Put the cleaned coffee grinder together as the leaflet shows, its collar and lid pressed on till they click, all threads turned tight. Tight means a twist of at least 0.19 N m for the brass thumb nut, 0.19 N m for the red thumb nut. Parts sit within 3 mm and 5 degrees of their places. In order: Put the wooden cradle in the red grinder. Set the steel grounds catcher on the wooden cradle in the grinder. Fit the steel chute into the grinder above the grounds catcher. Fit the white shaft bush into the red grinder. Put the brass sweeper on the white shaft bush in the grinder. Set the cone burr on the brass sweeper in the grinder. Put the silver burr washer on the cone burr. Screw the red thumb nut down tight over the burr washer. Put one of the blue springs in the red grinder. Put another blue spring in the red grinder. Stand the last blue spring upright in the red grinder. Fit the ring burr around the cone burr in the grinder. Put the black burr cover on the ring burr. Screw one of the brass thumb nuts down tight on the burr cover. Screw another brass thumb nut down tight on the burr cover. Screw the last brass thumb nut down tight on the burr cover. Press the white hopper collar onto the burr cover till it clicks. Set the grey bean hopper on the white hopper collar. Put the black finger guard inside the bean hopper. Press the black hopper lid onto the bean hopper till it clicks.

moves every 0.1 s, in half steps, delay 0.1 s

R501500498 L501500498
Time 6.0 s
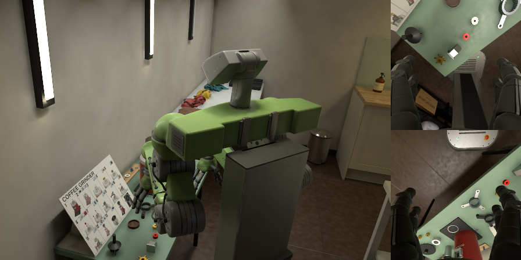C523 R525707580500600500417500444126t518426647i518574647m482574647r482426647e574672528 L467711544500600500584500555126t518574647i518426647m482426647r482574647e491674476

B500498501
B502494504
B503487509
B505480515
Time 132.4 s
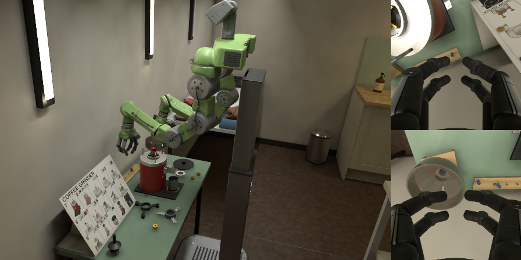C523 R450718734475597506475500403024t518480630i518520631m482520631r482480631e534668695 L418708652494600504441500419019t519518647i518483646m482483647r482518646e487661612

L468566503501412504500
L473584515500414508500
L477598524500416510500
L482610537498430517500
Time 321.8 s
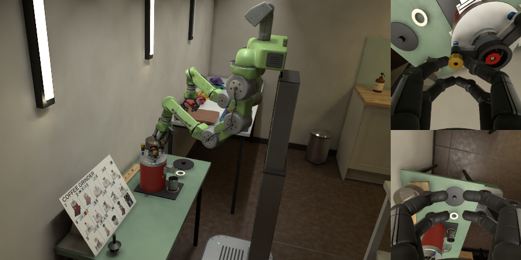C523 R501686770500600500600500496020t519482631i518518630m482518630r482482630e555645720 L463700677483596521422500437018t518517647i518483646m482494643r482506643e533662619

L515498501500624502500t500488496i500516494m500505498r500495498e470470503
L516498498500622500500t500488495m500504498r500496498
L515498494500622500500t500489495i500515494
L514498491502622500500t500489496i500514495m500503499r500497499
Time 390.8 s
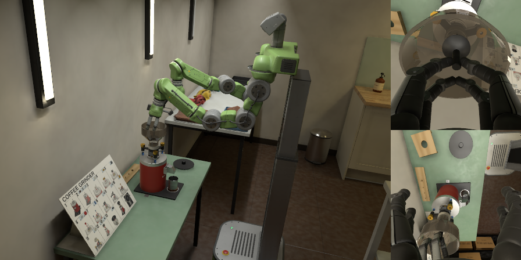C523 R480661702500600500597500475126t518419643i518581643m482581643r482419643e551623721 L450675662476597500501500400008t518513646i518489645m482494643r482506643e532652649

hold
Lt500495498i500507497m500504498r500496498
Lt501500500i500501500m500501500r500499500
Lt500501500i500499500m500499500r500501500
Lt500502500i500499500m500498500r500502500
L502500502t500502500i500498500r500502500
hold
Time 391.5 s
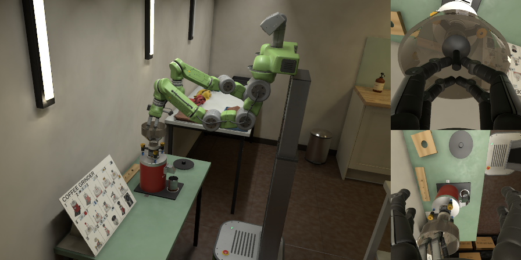C523 R480661702500600500597500475126t518419643i518581643m482581643r482419643e551623721 L450676662476597500501500400012t519515646i518487646m482492644r482507644e532652649

R510504516 L502482502t500503500i500497500m500497500r500503500
R520516543 L502456502t500502500m500494501r500506501
R532528571498500500500 L505434503t500505500i500494500m500490502r500510502
R544538593 L506424509t500507500i500492500m500488502r500513502
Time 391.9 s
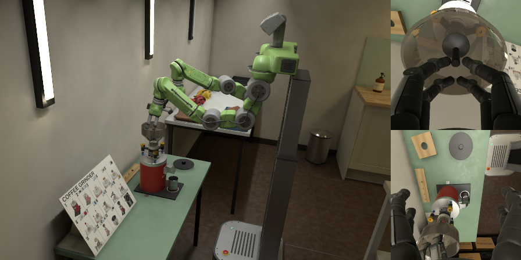C523 R482662705500600500597500475126t518419643i518581643m482581643r482419643e553624723 L450672662476597500501500400018t519518646i518484646m482489643r482510644e531650649

R549546606498500500500 L517436529i500493501m500490502
R549550610498502500500 L532462560498502498500m500493502r500507501
R549550610 L547490590499502496500m500496501
R549546610 L555510608499502496500i500499500
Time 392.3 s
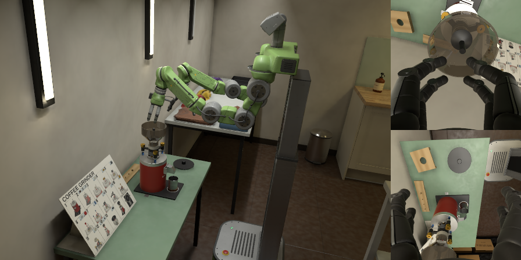C523 R490671726499600498597501474126t518419643i518581643m482581643r482419643e565633733 L453660668476597500500500400032t519524646i518477646m482478646r482522646e531641652

R549544610 L558532610499502496500
R552540611e532546534 L556560600501504496500e546510533
R554536611503498497500e529546530 L550586583501504496500e550518520
R557532608507498496500 L543602570
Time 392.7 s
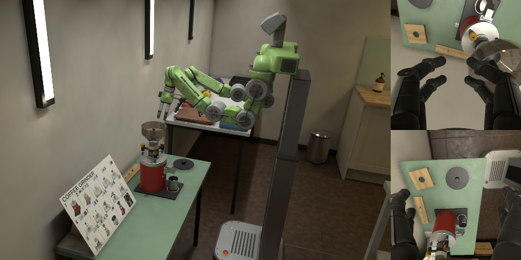C523 R500681749499600497597500474126t518419643i518581643m482581643r482419643e574641740 L464667689479598499498499400033t519524646i518476646m482476646r482524646e538643661

R557530606507498496500 L540614559502502498500
R555528607508498498500e524528525 L539616555502502498500e514540507
R557530608 L539620553501504496500
R557530608502500500500 L539616553
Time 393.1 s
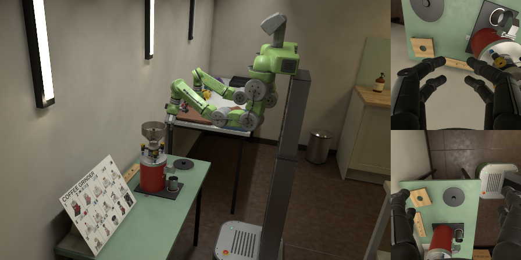C523 R512687772500600501597500475126t518419643i518581643m482581643r482419643e581648746 L472690703481598499497499400033t519525646i518476646m482476646r482524646e546653664

R553526597498502500500 L539618553502502500500
R542522577 L539616553502502498500
R528512549500500500500 L538618551502504498500
R513504520 L538618549
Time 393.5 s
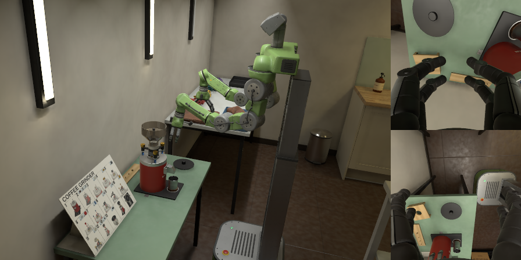C523 R522693792500600500597500475126t518419643i518581643m482581643r482419643e585651751 L480714715483599499495499400033t519525646i518476646m482476646r482524646e550662667

L538618549503502497500
R501498496 L538616549503502497500
L533606546502504500500
L529588537502504500500
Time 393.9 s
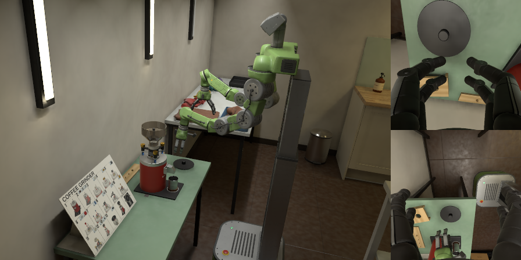C523 R524694795500600500597500475126t518419643i518581643m482581643r482419643e585651752 L488739726486599500493499400033t519525646i518476646m482476646r482524646e552667672

L520558524
L509526510
hold
hold
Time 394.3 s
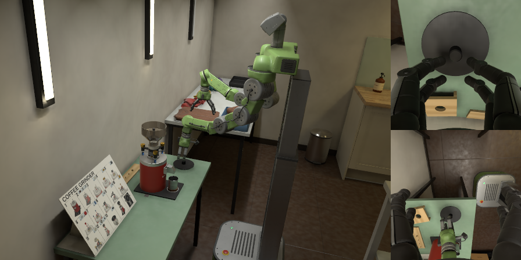C523 R523694795500600500597500475126t518419643i518581643m482581643r482419643e585651752 L493753732486599500492499400033t519525646i518476646m482476646r482524646e551668676

hold
hold
hold
R502498498 L499498496
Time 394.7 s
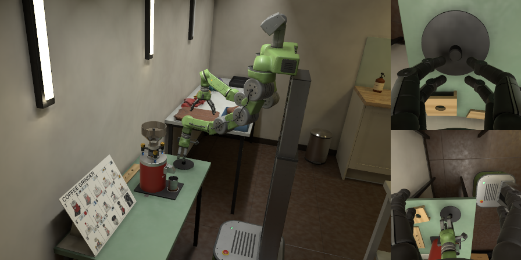C523 R523694795500600500597500475126t518419643i518581643m482581643r482419643e585651752 L492753732486599501492500400033t519525646i518476646m482476646r482524646e551668676

R501498496
hold
hold
hold
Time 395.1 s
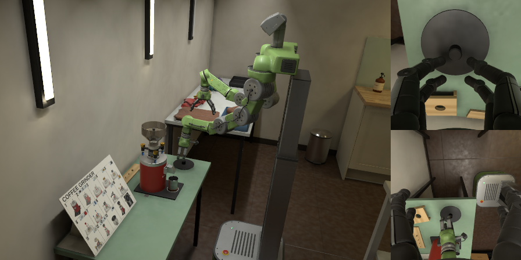C523 R523694795500600500597500475126t518419643i518581643m482581643r482419643e585651752 L492753731486599501491500400033t519525646i518476646m482476646r482524646e551668676

L502518500
L500536500t500498500i500502500m500502500r500499500
L500540500t500495499i500509498m500509498r500492498
L500534500t500499500i500501500m500502500r500499500
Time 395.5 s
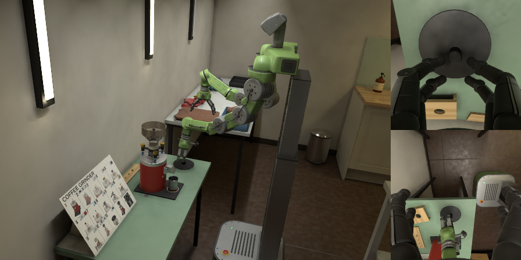C523 R523694794500600500597500475126t518419643i518581643m482581643r482419643e585651752 L492757731486599501491499400032t519524646i518476646m482476646r482524646e549668677

L502520498t500494498i500510497m500510497r500491497
L503506497t500501501i500497501m500497501r500503501
hold
Lt500503501m500499502r500502502
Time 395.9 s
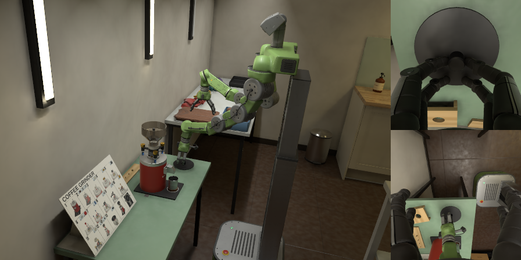C523 R523694795500600500597500475126t518419643i518581643m482581643r482419643e585651752 L492761732486599501491500400023t519521645i518481645m482483645r482518645e548667679

Li500498501m500503501r500497501
hold
Lm500505500r500495500
Lm500505500r500495500
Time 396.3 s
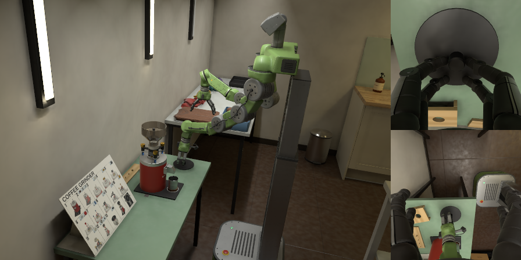C523 R523694794500600500597500475126t518419643i518581643m482581643r482419643e585651752 L492761732486599501491500400027t519522646i518480646m482482647r482519647e548667679

Lr500495500
Lt500485495i500520492m500520490r500480491
Lt500471486i500539478m500538475r500463476
Lt500462477i500550463m500545461r500455462
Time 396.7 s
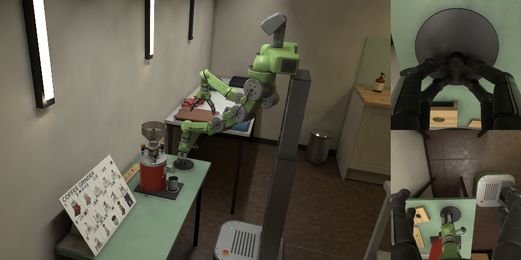C523 R523694794500600500597500475126t518419643i518581643m482581643r482419643e585651752 L492761732486599501491500400023t519520646i518482646m482490645r482510645e548667679

Lt500464478i500548464m500539467r500461467
Lt500469483i500543472m500534475r500466475
Lt500475488i500536480m500527483r500473483
Lt500481492i500529486m500520489r500480489
L502494498t500484494i500525489m500516492r500484492
L502470498
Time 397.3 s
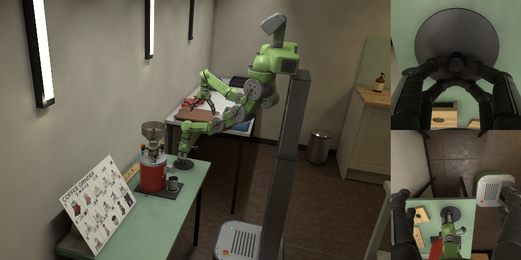C523 R523694794500600500597500475126t518419643i518581643m482581643r482419643e585651752 L492761732486599501491500400019t519519645i518483645m482496642r482506643e548667679

L499440496
L494406491t500481492i500527487m500519489r500481489e519510473
L491384479500498500500t500476489i500532483m500524485r500476485e516508472
L485372471t500473487i500536479m500529481r500471481
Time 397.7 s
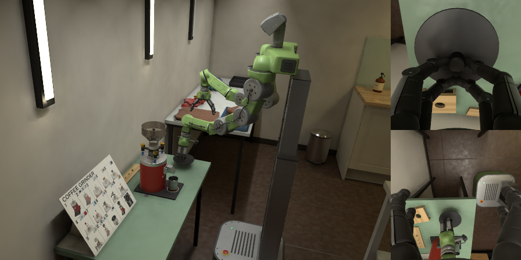C523 R523694795500600500597500475126t518419643i518581643m482581643r482419643e585651752 L491748731486599501492500400019t519519645i518484645m482495643r482506643e551669675

R502498498500500500500 L481372463500498500500t500470484i500541474m500532476r500467476
L476374458t500467481i500545470m500536472r500464472
L475376454498498500500t499464478i500548465m500539467r500461467
L475376452
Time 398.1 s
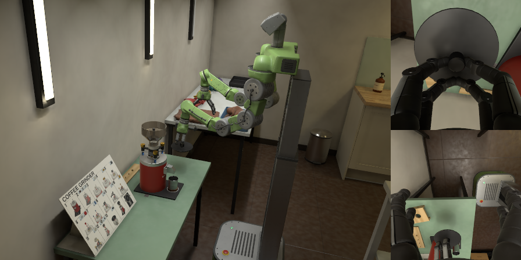C523 R523694794500600500597500475126t518419643i518581643m482581643r482419643e585651752 L487722723485599502493501400018t519518645i518484645m482496642r482505643e553668669

L474378450498496500500
L474376450
L474378448
L472376447500496500500
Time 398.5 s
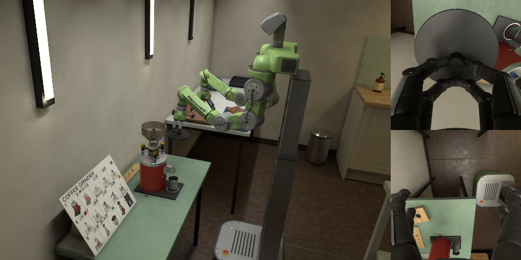C523 R523694794500600500597500475126t518419643i518581643m482581643r482419643e585651752 L482697713484599501495501400018t517518645i518484645m482497642r482505643e550661667

L469378445
L469380444498496500500
L465386438498496500500
L458396425498496500500
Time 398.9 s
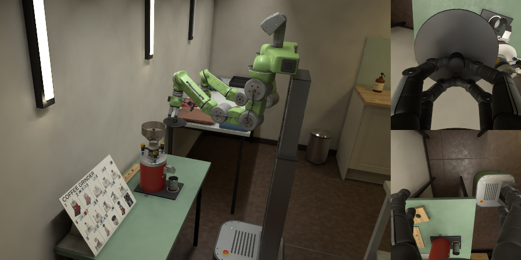C523 R523694794500600500597500475126t518419643i518581643m482581643r482419643e585651752 L475672702484599501497501400018t517518645i518484645m482497642r482505643e545647665

L450414413498496498500
L439444401
L433472394500498500500
L432494388500498500500
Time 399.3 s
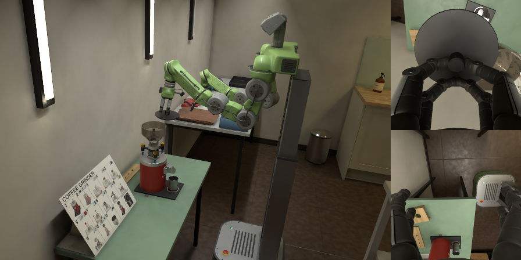C523 R523694794500600500597500475126t518419643i518581643m482581643r482419643e585651752 L464658684485599500499500400018t517518645i518484645m482497642r482505643e538633659

L433504392500498498500
L448516415
L466522442
L485516471
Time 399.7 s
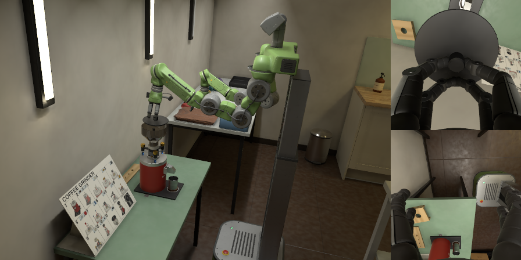C523 R523694794500600500597500475126t518419643i518581643m482581643r482419643e585651752 L451660664487599500500500400018t517518645i518484645m482497642r482505643e528631651

L498504490
hold
hold
hold
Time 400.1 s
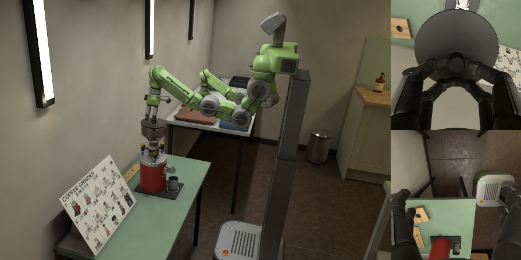C523 R523694794500600500597500475126t518419643i518581643m482581643r482419643e585651752 L449661662486599500500500400018t517518645i518484645m482497642r482505643e527633650

Lt501465478i499548464e508466498
Li499548464
L504498501i499548464
Li499548464
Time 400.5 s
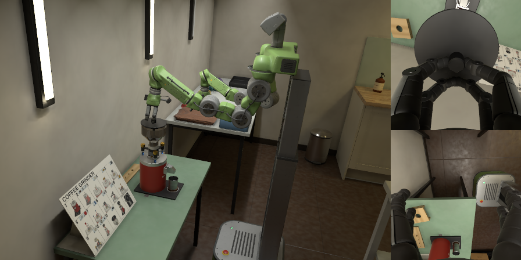C523 R523694794500600500597500475126t518419643i518581643m482581643r482419643e585651752 L449661662486599500500500400018t518518645i518484645m482497642r482505643e527633650

Li498548465
Li498548465e508466498
Li498548464e508466498
Li498548464
Li498548464
L503500497i498548465
L504502499500500498500i498548465
L504506499i498548464
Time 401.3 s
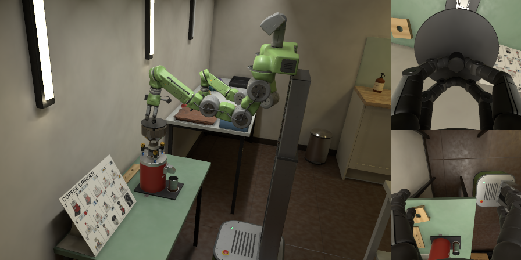C523 R523694794500600500597500475126t518419643i518581643m482581643r482419643e585651752 L450662662486599500500500400018t518518645i518484645m482497642r482505643e527633650

L502510500i498548464e498500500
L502514498i498548464e500504500
L504516499i498548464e500508500
L504514499i498548464e500510500
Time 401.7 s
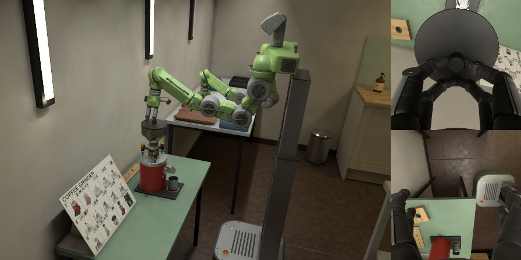C523 R523694794500600500597500475126t518419643i518581643m482581643r482419643e585651752 L449664662487599500500500400018t518518645i518484645m482497642r482505643e527633650

Li498548464e500504500
Lt501465479i498548464
Li498548464
Li498548464
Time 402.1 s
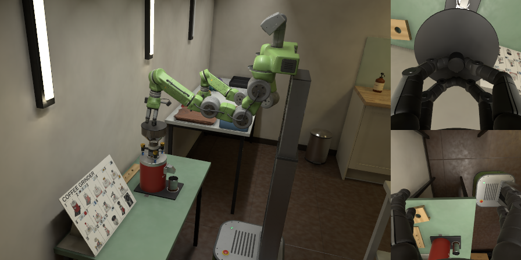C523 R523694794500600500597500475126t518419643i518581643m482581643r482419643e585651752 L450665662487599500500500400018t518518645i518483645m482497642r482505643e528634650

Li498548464
L504504499t499465479i498548464
L504508499i498548464
L502514500i498548464
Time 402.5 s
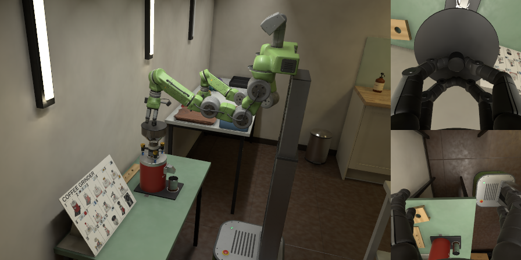C523 R523694794500600500597500475126t518419643i518581643m482581643r482419643e585651752 L450665662487599500500500400018t519518645i518483645m482497642r482505643e528634650

L502520500i498548465
L502526498i498548465
L502530498t500465479i498548465
L502530498
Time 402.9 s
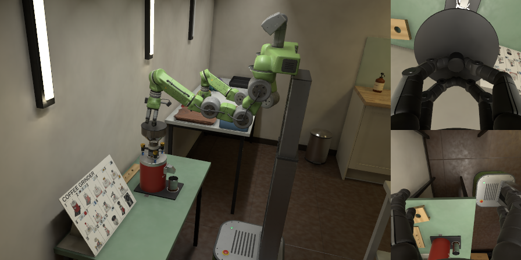C523 R524694794500600500597500475126t518419643i518581643m482581643r482419643e585651752 L450666662486599500500500400018t518517644i518483645m482497642r482505643e527635650

hold
L502526498
L502518498
L502512498
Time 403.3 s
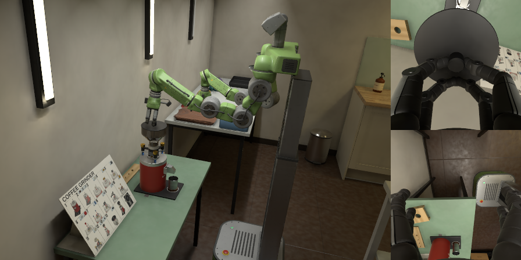C523 R524694794500600500597500475126t518419643i518581643m482581643r482419643e585651752 L450666663487599499500500400018t518517644i518483645m482497642r482505643e527635650

L502506498
L503504497
hold
hold
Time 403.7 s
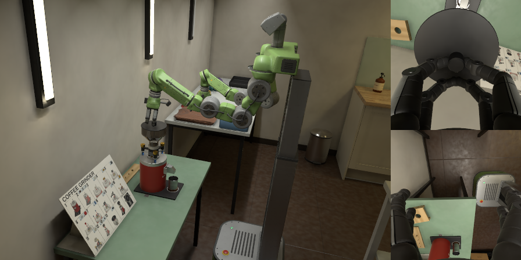C523 R523694794500600500597500475126t518419643i518581643m482581643r482419643e585651752 L450666662487599500500500400018t518517645i518483645m482497642r482505643e527634650

Lt500466480i500547467m500537469r500462469
Lt500483493i500526488m500520488r500479488
Lt500501500i500501500m500501500r500499500
Li500499500m500499500r500501500
Lt500501500i500499500m500499500r500501500
Lt500501500i500499500m500499499r500501499
Lt500502500i500498500m500499499r500501499
hold
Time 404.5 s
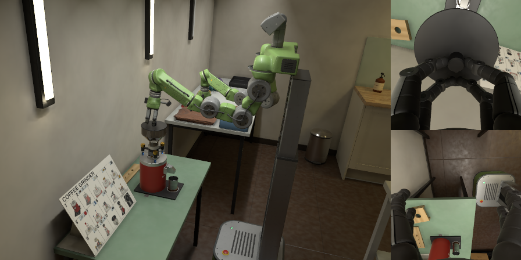C523 R523694794500600500597500475126t518419643i518581643m482581643r482419643e585651752 L450666662487599500500500400023t518520645i518481645m482493643r482508643e527635650

Li500499501m500501500
L502488500t500506501i500495502m500492502r500508502
L502462500t500509502i500493502m500486503r500513503
L504444491t500506502i500494502m500485503r500513503
L512446479t500501501i500498501m500489502r500509502
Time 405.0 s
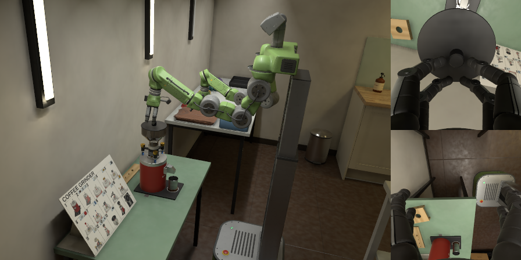C523 R523694794500600500597500475126t518419643i518581643m482581643r482419643e585651752 L449661662487599500500500400035t518527646i518476646m482485645r482517645e527632650

L522466454502500498500t500497500i500501500r500505501
L534492423t500497500m500497501
L540518397m500498501
L542538386500500498500
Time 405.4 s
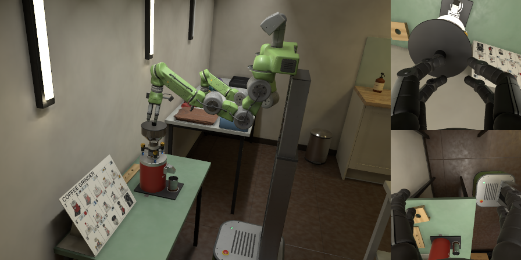C523 R523694794500600500597500475126t518419643i518581643m482581643r482419643e585651752 L454656651487599500500500400033t518525646i518475647m482477646r482523646e530628645

L539550382
Re498502500 L537556385e539524456
L538558387e538528459
L538558389
